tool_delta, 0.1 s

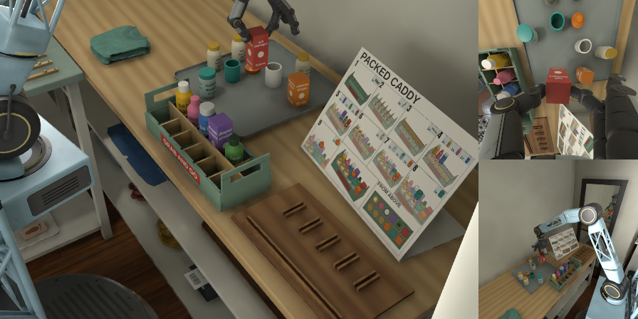R 46 734 1319, 3 100 2, 91 -4 42, 37, tips 0 -32 175, 30 101 175, 0 29 178, -30 94 176. Base. Camera 1778, 0 67 75, 100 0 0

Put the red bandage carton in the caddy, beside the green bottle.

R440466499501500496485t500525491i500506495m500464485r500500500 B500500500
